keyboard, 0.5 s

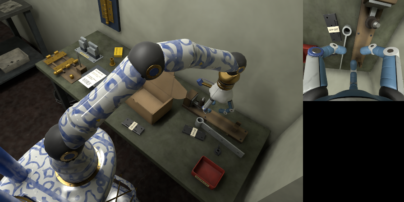R 291 693 522, 1 100 0, 87 -1 49, 37, tips 0 -27 133, 22 13 133, -23 13 132. Base. Camera 810, 3 78 63, 100 -4 0

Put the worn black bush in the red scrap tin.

> a23 f17 w68 e8
